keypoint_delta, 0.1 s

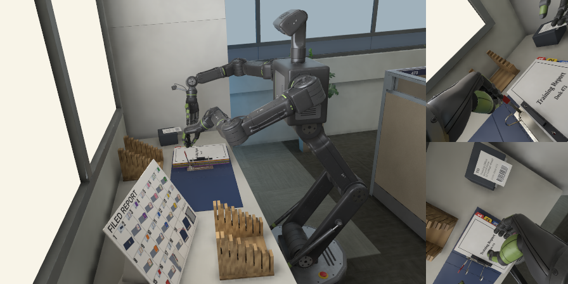R -183 590 1775, -8 59 -80, -3 80 60, 42, tips 15 18 124, 21 75 125, 4 75 125, -12 76 121, -28 77 110. L -160 634 1528, -26 96 6, 93 26 -27, 0, tips 15 -42 124, 22 -52 126, 4 -50 125, -12 -51 122, -28 -53 109. Base. Camera 775, -3 38 92, 100 7 0

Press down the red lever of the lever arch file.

R500500499501503502501496496t500500500m500499500r500500500l500500500 L501500499t501497499i499502499m500500499l500500500 B500500500
